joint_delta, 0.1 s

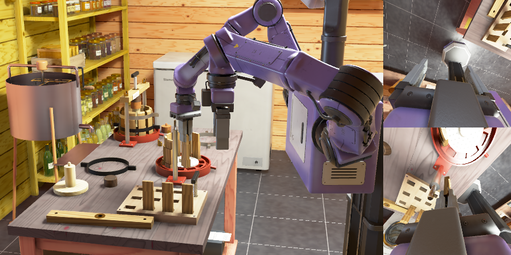R joints 162 1 -9 117 17 -52 60, 442 -297 176, 0 1 -100, -84 -55 -1, 10. L joints 161 56 52 121 -9 -117 93, 360 221 341, 0 0 -100, 0 -100 0, 94. Torso joints 700. Base. Camera 446 1389 712, -1 -96 -28, -100 1 0

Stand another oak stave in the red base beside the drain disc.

R522534373517496496508490 B500500500
